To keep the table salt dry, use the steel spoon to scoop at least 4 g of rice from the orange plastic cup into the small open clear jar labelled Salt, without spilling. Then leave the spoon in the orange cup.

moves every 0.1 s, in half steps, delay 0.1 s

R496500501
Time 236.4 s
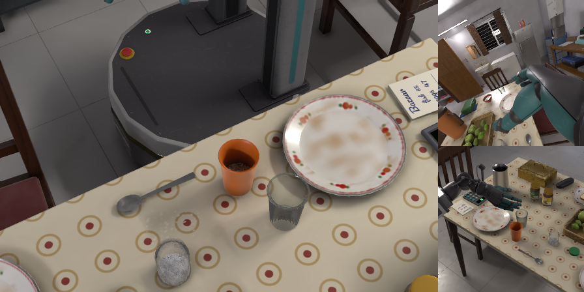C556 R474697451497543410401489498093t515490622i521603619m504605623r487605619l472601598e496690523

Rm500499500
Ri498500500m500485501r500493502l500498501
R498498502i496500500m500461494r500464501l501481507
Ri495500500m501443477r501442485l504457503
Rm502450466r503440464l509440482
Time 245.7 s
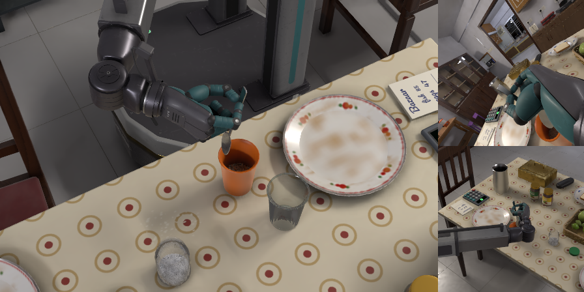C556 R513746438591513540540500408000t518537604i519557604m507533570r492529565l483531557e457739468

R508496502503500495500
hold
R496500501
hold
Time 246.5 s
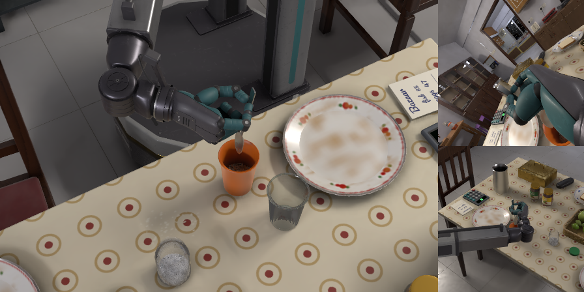C556 R516749438591507542542500409000t518537604i519557604m507533570r492529565l483531557e460743468

R519574508495498513500
R522568511492500519500
R520560512492500521500
R518548510492500521500
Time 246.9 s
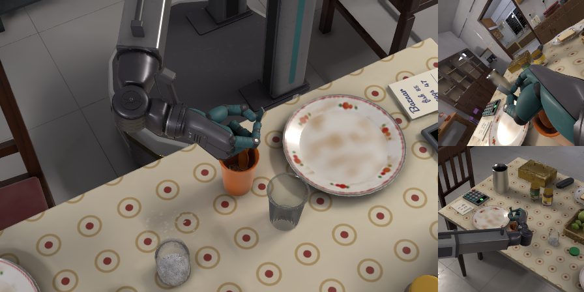C556 R520764440588518543544501410000t518537604i519557604m507533570r492529565l483531557e464752467

R515534507493500517500
R507516505494500511500
hold
hold
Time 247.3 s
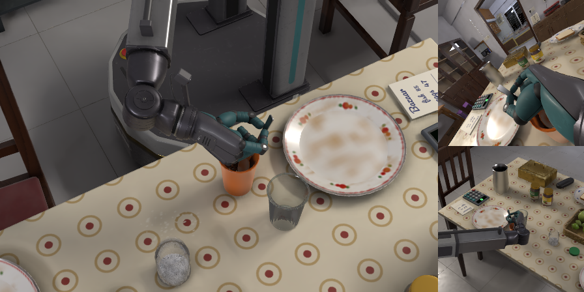C556 R523771441586529542544501410000t518537604i519557604m507533570r492529565l483531557e467754469

R498498500
hold
hold
hold
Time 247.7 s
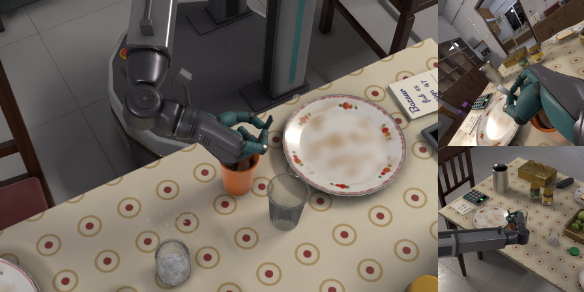C556 R523771441586529542544502410000t518537604i519557604m507533570r492529565l483531557e467753469

hold
hold
Rt500506496i501495498
Rt500503498i501498499r500500499
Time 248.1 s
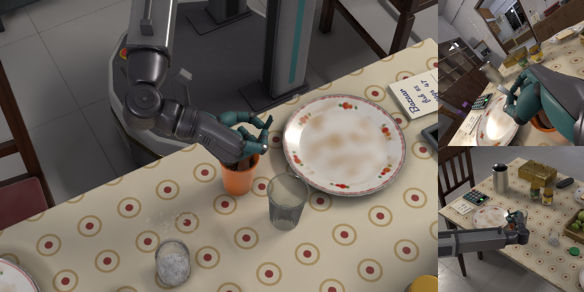C556 R523771441586529542544502410000t518537604i519557604m507533570r492529565l483531557e467753469

Rt500499500i500501500r500500501l501500500
Rr499500500l499500500
Rt500498500r500500499l499500500
Rt500497500i499503501m500500503r500500503l500500502
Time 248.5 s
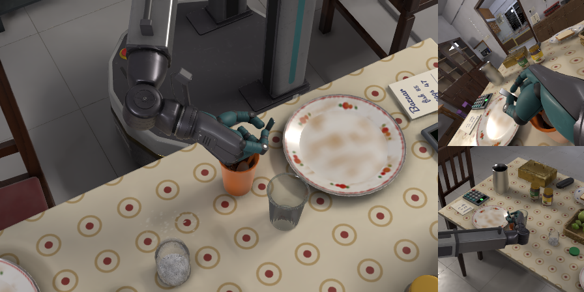C556 R523771441586529542544502410000t517536604i519558604m507533570r492529565l483531557e467753469

Rt500494501i499506501m500501510r500501505l501499506
Rt500492500i499509501m500501507r499501506l500501507
Rt500492500i499509501m499503510l500500507
Rt500496500m499502507r499501503l500502508
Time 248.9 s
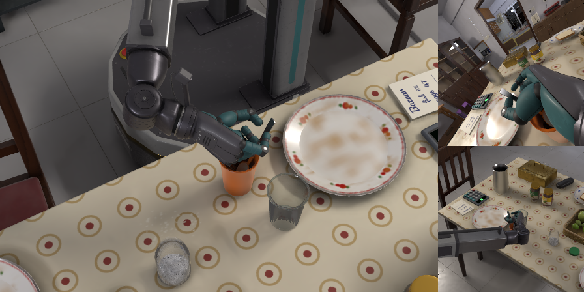C556 R523771441586529542544502410006t517529604i518565605m507534578r492530571l482531563e467753469

Rm499502507r500501503
Rm500501503r500501503l500502505
Rm500501502r500501503
R490494498
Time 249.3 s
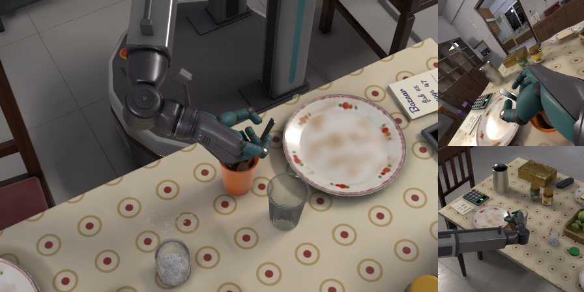C556 R523771441586529542544502410012t518526605i518569605m506536586r492531576l482532569e467753469

R481486492r500500501
R464470485
R451456478
R460462484
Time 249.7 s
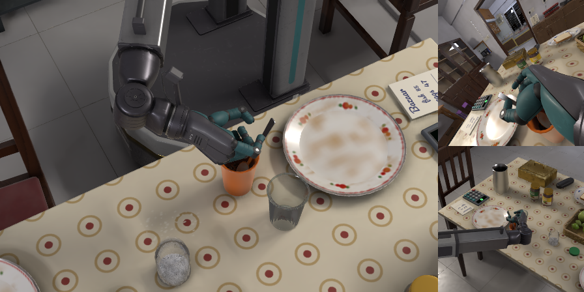C556 R516765438586529542544502410012t518526605i518570605m506536586r492532578l482532570e462748466

R481482494
R494494499
hold
hold
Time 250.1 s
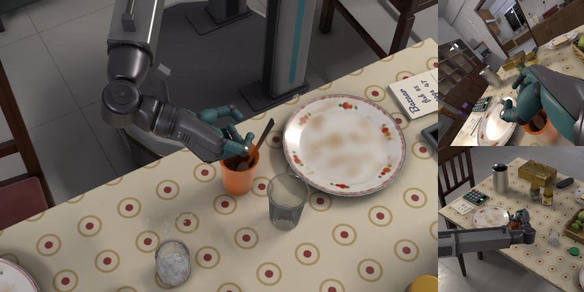C556 R514763437586529542544502410012t518526605i518570605m506536586r492532578l482532570e460747465

R498500502
hold
hold
hold
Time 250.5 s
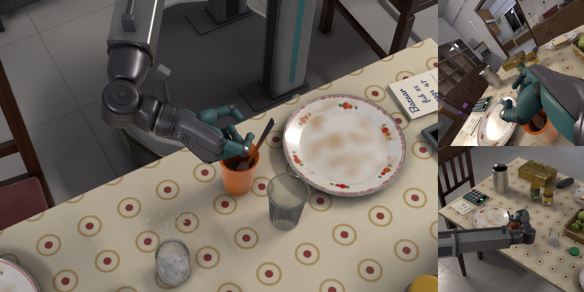C556 R514763437586529542544502410012t518526605i518570605m506536586r492532578l482532570e460747465

hold
hold
hold
hold
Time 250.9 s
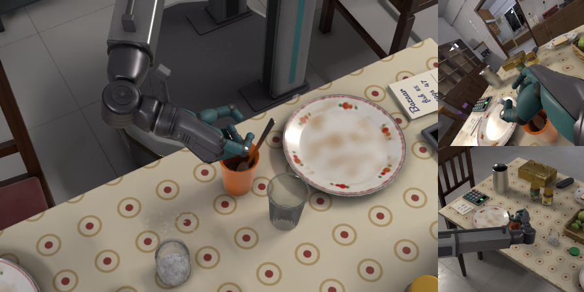C556 R514763437586529542544502410012t518526605i518570605m506536586r492532578l482532570e460747465

hold
Rt500499501i500501502m500500502
Rt501495505i499509509m499505507
Rt502483514i499520514m498519526
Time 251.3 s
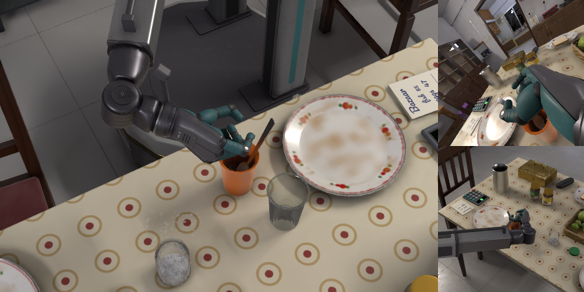C556 R514763437586529542544502410013t518526605i518571607m506536587r492532578l482532570e460747465

Rt500472516i502528511m498548535
Rt499471511i505521505m500555527
Rt498482503i505510500m502543510
Rt499491500i505506499m502527500
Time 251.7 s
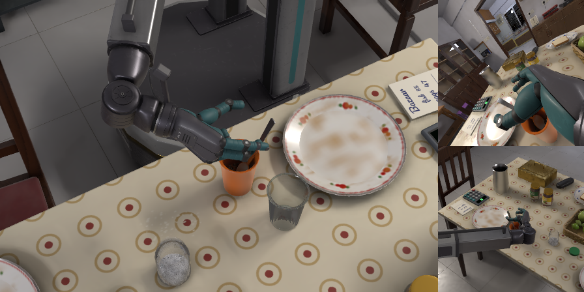C556 R514763437586529542544502410083t518496622i520599620m505587624r492532578l482532570e460747465

hold
Rt498498500
hold
hold
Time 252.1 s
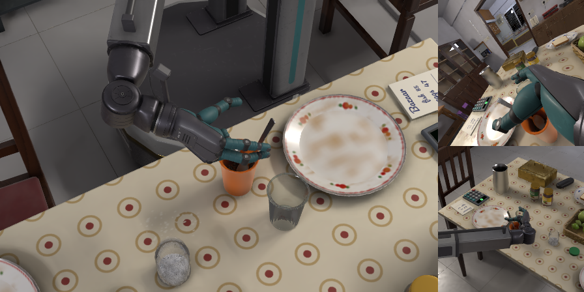C556 R514763437586529542544502410093t516490622i524604619m506605623r492532578l482532570e460747465

hold
hold
hold
hold
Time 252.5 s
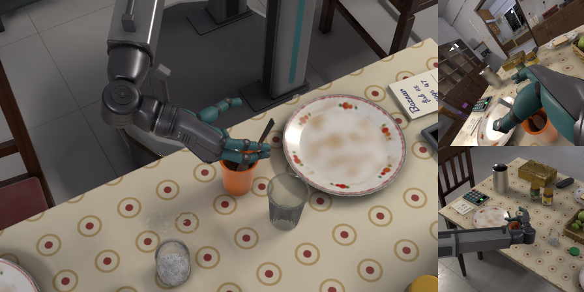C556 R514763437586529542544502410093t516490622i524604619m506605623r492532578l482532570e460747465

R493498507538514491500t499502500i500499500m500499500
R489498516575530484500t499505500i500496501m500495500
R487498526590538479500t500508500i500493502m500492500
R488498530590540477500t500510500i500491503m500490500
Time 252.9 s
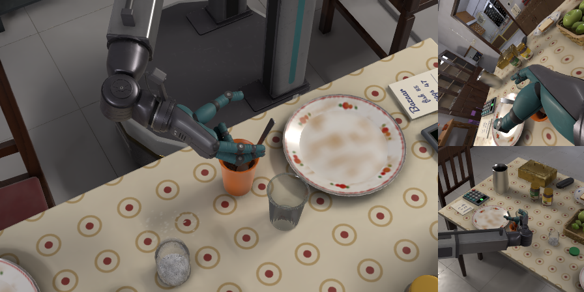C556 R513762439593509536532531410093t515494622i524601620m506602623r492532578l482532570e459748470

R487500532589542473500t500511500m500489500
R489504536587544471500t500511500i500493502m500489500
R492508539588544467500t500511500i500492501m500489500
R496510538587544464500t500509500i500490501m500489500
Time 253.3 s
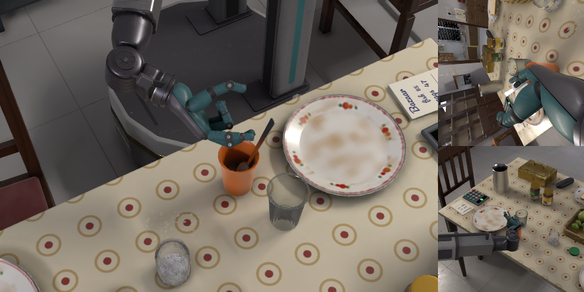C556 R511762445597476499519578440068t515507622i524591622m506589623r492532578l482532570e460748487

R503512537585542460500t500506500i500490500m500489500
R507516534584542458500t500505500i500490500m500489500
R515518529583540453500t500505500i500489500m500493500
R520520524582538449500t500506500m500495500
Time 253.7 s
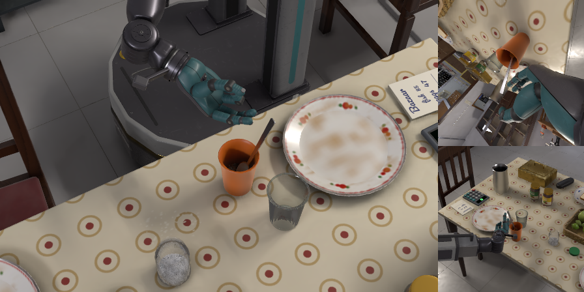C556 R512764450580465451534593489046t515515622i524578623m506575623r492532578l482532570e465749504

R523520519582534445500t500507500i500495500m500496500
R526518513580532445500t500507500i500496500
R526514503578530444500t500499499i500496499m500497499r500499499
R524510493572526447500t500499500i500499500m501500500r499500500
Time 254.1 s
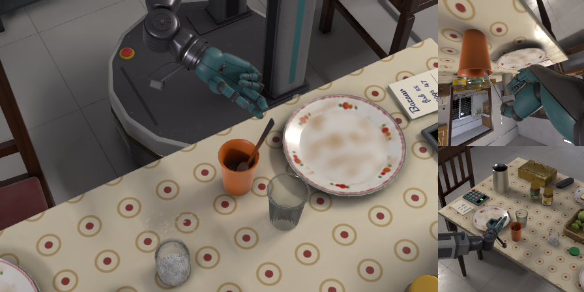C556 R517769452551481416569567526032t515523622i524571623m506570623r492532578l482532570e473750513

R520504482544516466500t500502500
R513500474t500506499i500499500m500499500r500500499
R506498481502500498500t500501500i499500500m500501500r501500500
Rt500501500i499500500
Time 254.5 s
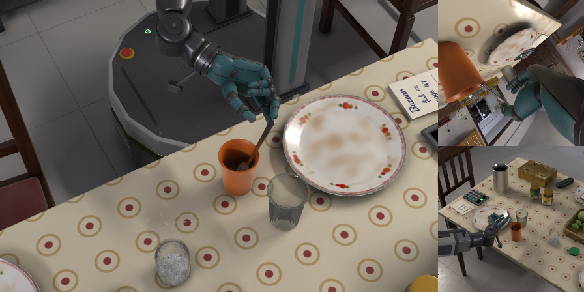C556 R521771448539496408583544534029t515525622i524569623m506569623r491532578l482532570e478750511

Ri500501500m500501500
Rr499500500
R498498502
hold
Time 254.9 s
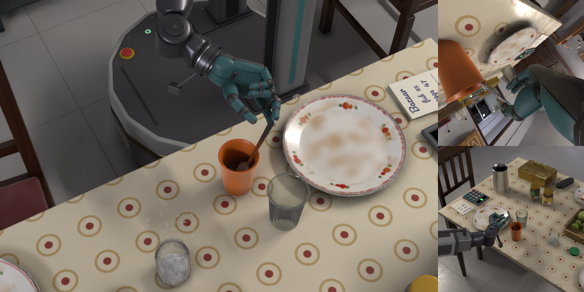C556 R521771448539496408583544534031t515525622i523570623m506570623r491532578l482532570e478750510

hold
hold
hold
hold
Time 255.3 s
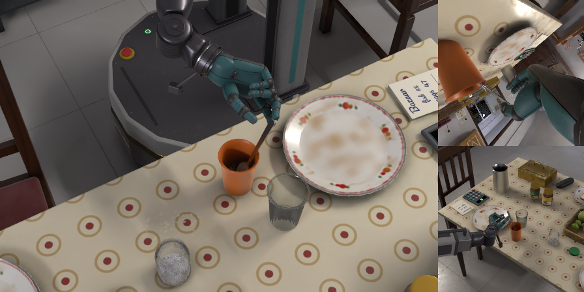C556 R521771448539496408583544534030t515525622i524570623m506570623r491532578l482532570e478750510

hold
hold
hold
R505498476503490505500t500501500i500499500m500499500
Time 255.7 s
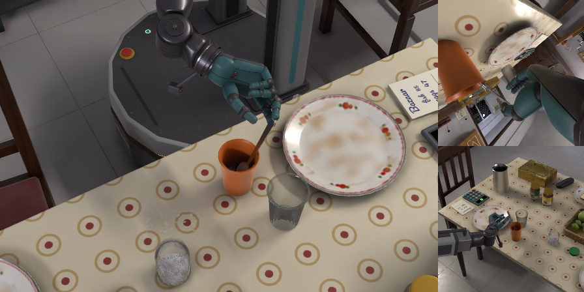C556 R521771448539496408583544534030t515525622i524570623m506570623r491532578l482532570e478750510

R513496456507482507500t500505500i500496500m500496500
R509498465505486505500m500496500
R502498488t500504500i500496500m500496500
Rt500504500i500496500m500496500
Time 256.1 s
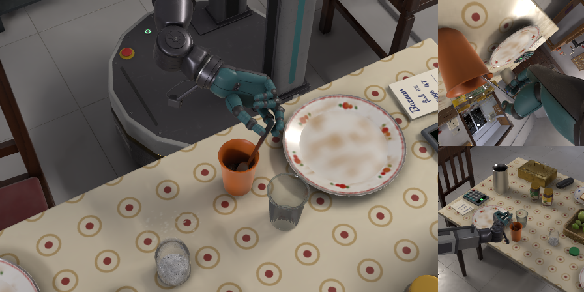C556 R523771441548500412578546542023t516529622i524567623m506567623r491532578l482532570e478748500

Rt499504500i500496500m500496500
Rt499504500i500496499m500496500
Rt500504500i500496499m500496500
Rt500504500i500497499m500496500
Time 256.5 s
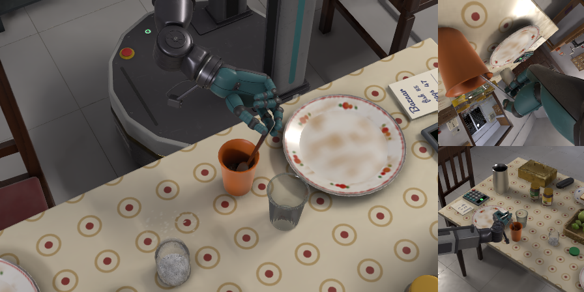C556 R523771442548500412578546542013t515534622i524562622m506562623r491532578l482532570e478748500

Rt500504500i500499500m500496500
Rt500504500m500496500
Rt500504500m500495500
Rt500504500m500495500
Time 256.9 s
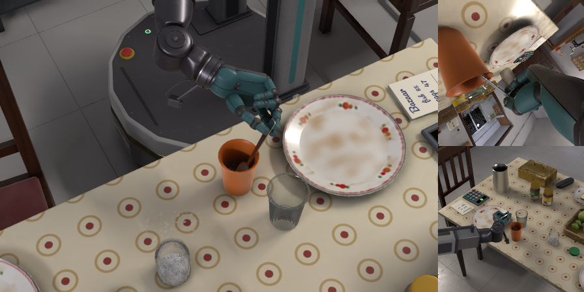C556 R523771442547500412578546542004t515539622i524560622m506556623r491532578l482532570e478748500

Rt500504500m500495500
Rt500499500m500501500
Rm500501499
hold
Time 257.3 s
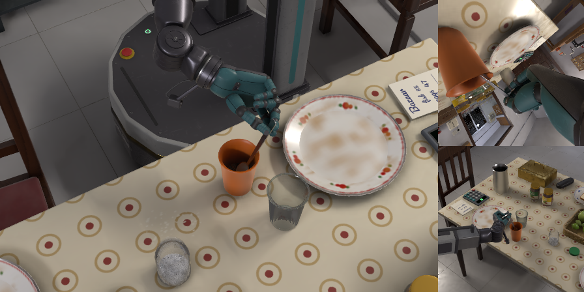C556 R523771442547500412578546542004t515539623i524560622m507555623r491532578l482532570e478748500

hold
Rt501508497i500501500m500497499
Rt503523489i499493498m499489495r500499496l501499498
Rt505535479i497485495m498483490l502499496
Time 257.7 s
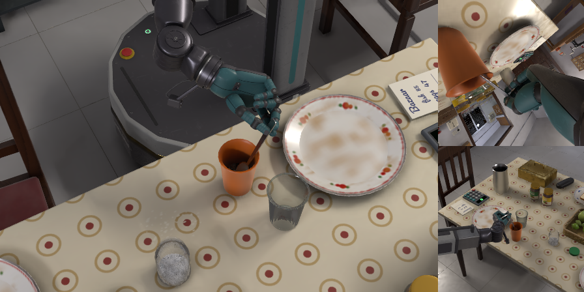C556 R523771442547500412578546542002t515541621i524560622m507555622r491532578l482532570e478748500

Rt506535477i497483494m498479488r500499496
Rm497478487r500499496l502500496
Rr500499496l501499496
Rm498478486r500499496l501499496
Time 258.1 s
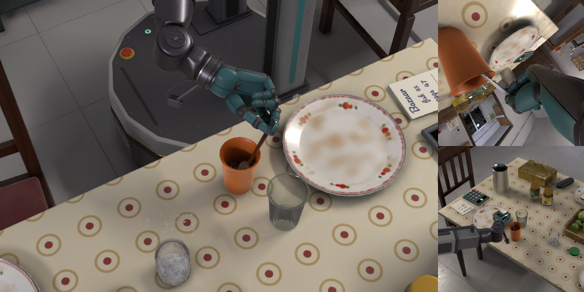C556 R523771442547500412578546542000t515544620i522556621m506554623r491530574l483531565e478748500

Rr500499496l501499496
Rr500499496l501500496
Rr500499496
Rr500499496l500500498
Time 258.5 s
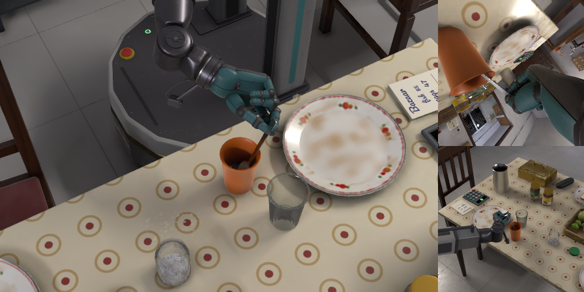C556 R523771442547500412578546542000t515544620i522556621m506555623r491529569l483530560e478748500

Rt505533478r500500496l500501498
hold
Rr500500496
hold
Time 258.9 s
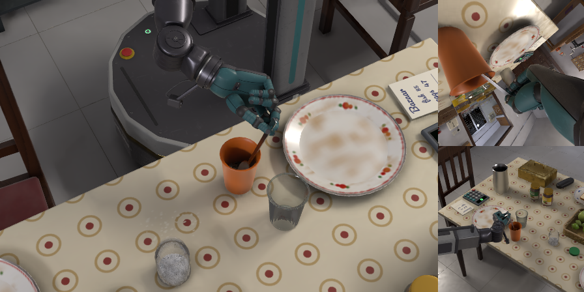C556 R523771442547500412578546542000t515544620i522556621m506555623r492529566l483531557e478748500

hold
hold
hold
hold
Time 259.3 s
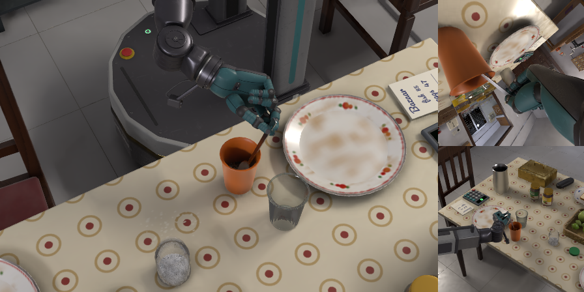C556 R523771442547500412578546542000t515544620i522556621m506555623r492528565l483531556e478748500

hold
Rt505532479m498477485
hold
hold
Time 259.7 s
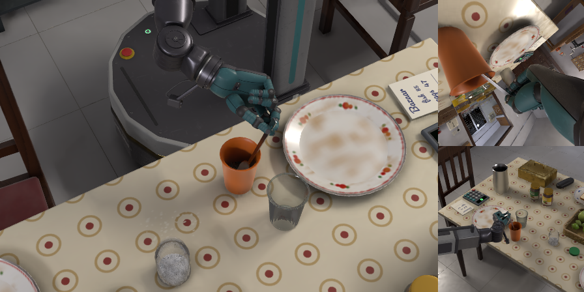C556 R523771442547500412578546542000t515544620i522556621m506554622r492528565l483531556e478748500

hold
hold
hold
hold
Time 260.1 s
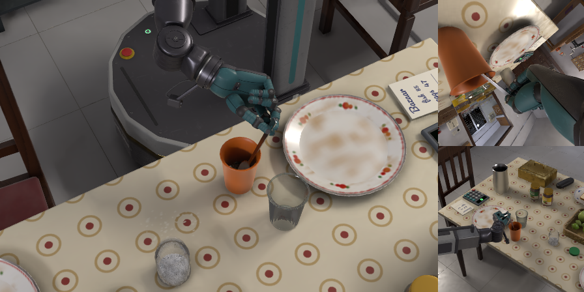C556 R523771442547500412578546542000t515544620i522556621m506554622r492528565l483531556e478748500

hold
hold
hold
hold
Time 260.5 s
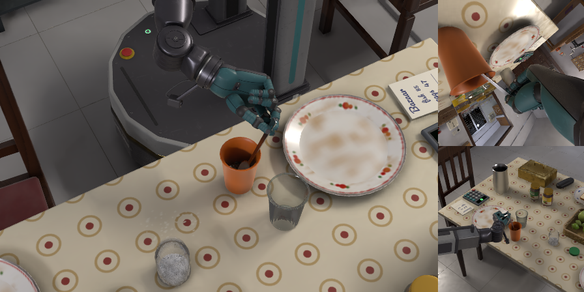C556 R523771442547500412578546542000t515544620i522556621m506554622r492528565l483531556e478748500

Rt505531480
hold
hold
hold
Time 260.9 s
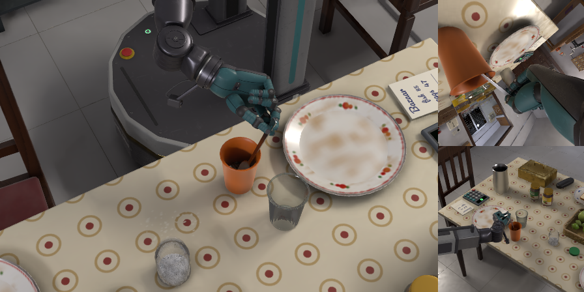C556 R523771442547500412578546542000t515544620i522556621m506554622r492528565l483531556e478748500

hold
hold
hold
hold
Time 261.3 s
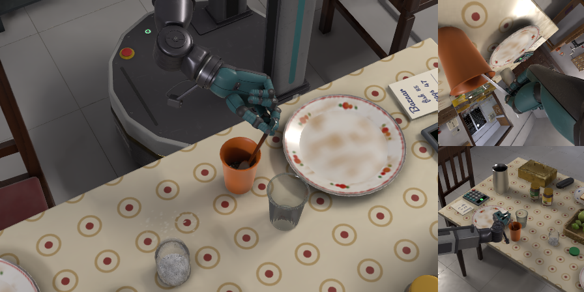C556 R523771442547500412578546542000t515544620i522556621m506554622r492528565l483531556e478748500

hold
Rt504531480m498477484
hold
hold
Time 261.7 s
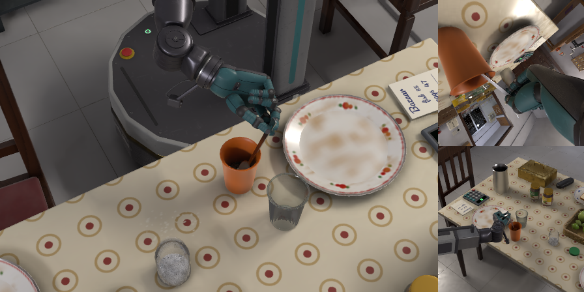C556 R523771442547500412578546542000t515544620i522556621m506554622r492528565l483531556e478748500

hold
hold
hold
hold
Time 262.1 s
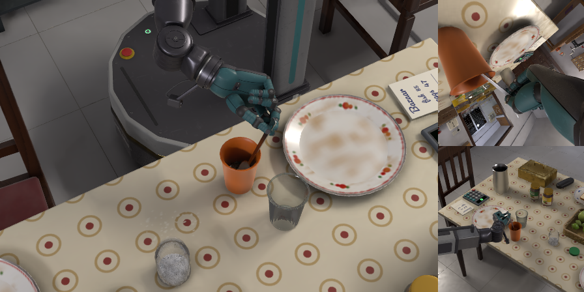C556 R523771442547500412578546542000t515544620i522555621m506554622r492528565l483531556e478748500

Rt504531481m498477484
hold
hold
hold
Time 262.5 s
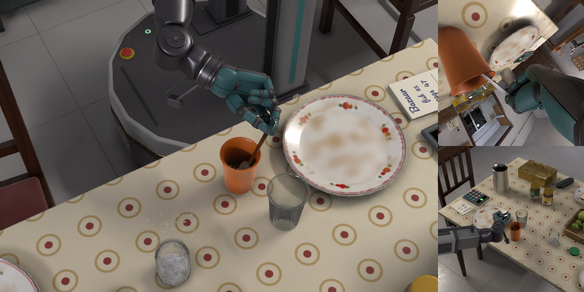C556 R523771442547500412578546542000t515543621i522555621m506554622r492528565l483531556e478748500

hold
hold
hold
hold
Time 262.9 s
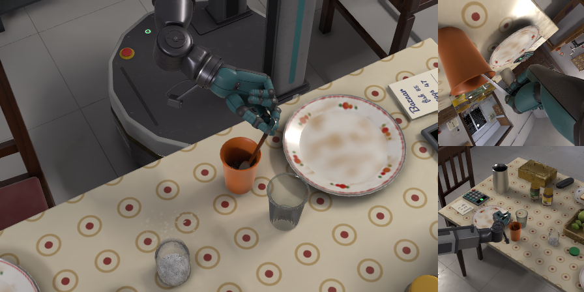C556 R523771442547500412578546542000t515543621i522555621m506554622r492528565l483531556e478748500

hold
hold
hold
hold
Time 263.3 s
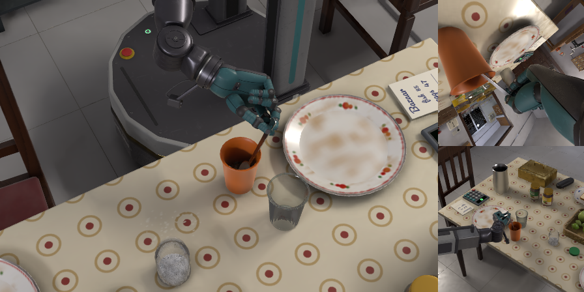C556 R523771442547500412578546542000t515543621i522555621m506554622r492528565l483531556e478748500

Rt503530481m498477484
hold
hold
hold
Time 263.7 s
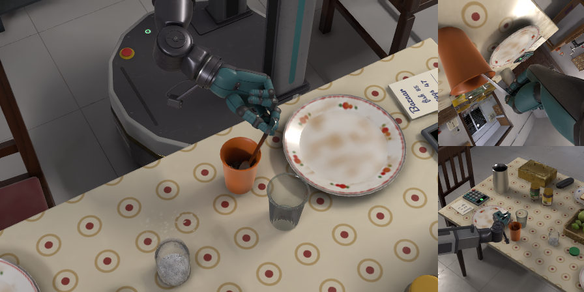C556 R523771442547500412578546542000t515543621i522555621m506554622r492528565l483531556e478748500

hold
hold
hold
hold
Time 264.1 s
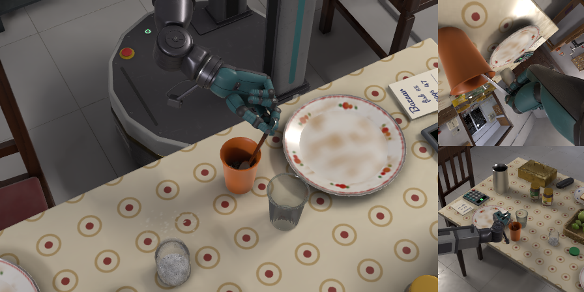C556 R523771442547500412578546542000t515543621i522555621m506554622r492528565l483531556e478748500

hold
hold
hold
hold
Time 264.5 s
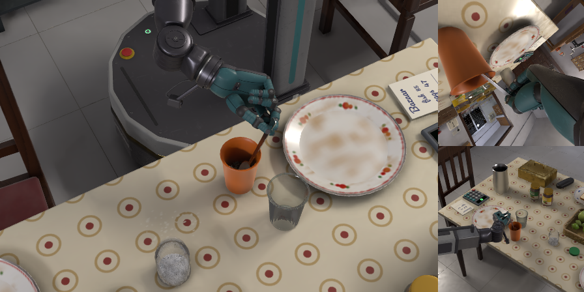C556 R523771442547500412578546542000t515543621i522555621m506554622r492528565l483531556e478748500

hold
hold
Rt503530482m498476483
hold
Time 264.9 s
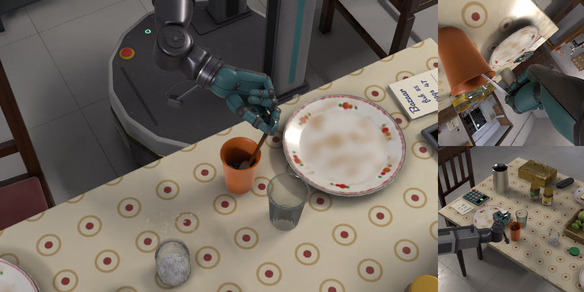C556 R523771442547500412578546542000t515543621i522555621m506554622r492528565l483531556e478748500

hold
hold
hold
hold
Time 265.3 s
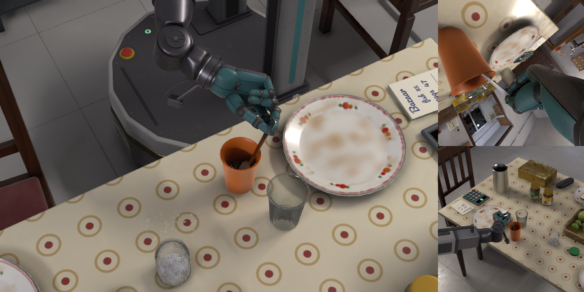C556 R523771442547500412578546542000t515543621i522555621m506554622r492528565l483531556e478748500

hold
hold
hold
hold
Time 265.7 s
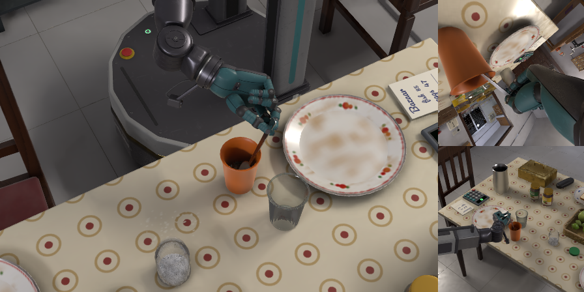C556 R523771442547500412578546542000t515543621i522555621m506554622r492528565l483531556e478748500

hold
hold
hold
hold
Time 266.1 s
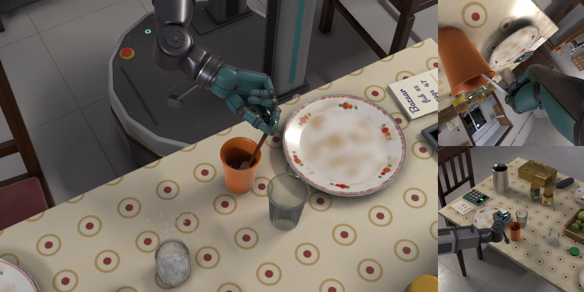C556 R523771442547500412578546542000t515543621i522555621m506554622r492528565l483531556e478748500

hold
Rt502529483
hold
hold
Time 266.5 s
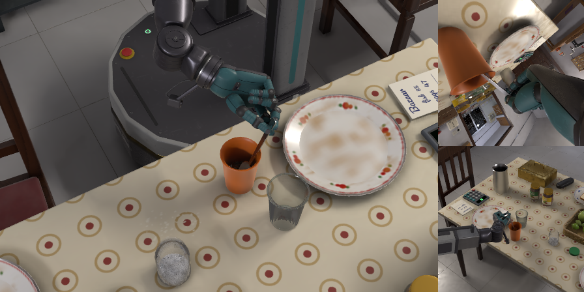C556 R523771442547500412578546542000t514543621i522555621m506554622r492528565l483531556e478748500

hold
hold
hold
hold
